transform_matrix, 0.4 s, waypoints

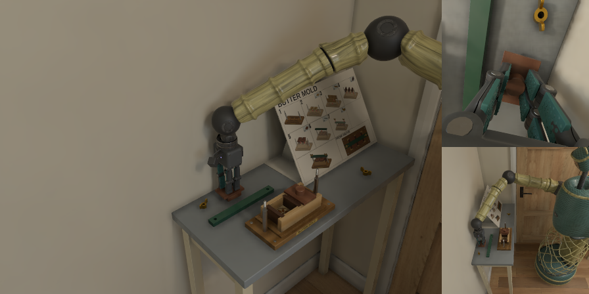R 895 1 50, 0 1 -100, 95 -32 0, 25. Camera 301 778 805, 53 -66 -53, -80 -59 -6
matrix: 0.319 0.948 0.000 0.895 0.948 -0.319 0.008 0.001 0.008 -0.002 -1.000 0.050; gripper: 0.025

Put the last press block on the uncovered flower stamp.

matrix: 0.573 0.820 0.004 0.856 0.820 -0.573 0.009 0.004 0.009 -0.002 -1.000 0.094; gripper: 0.016
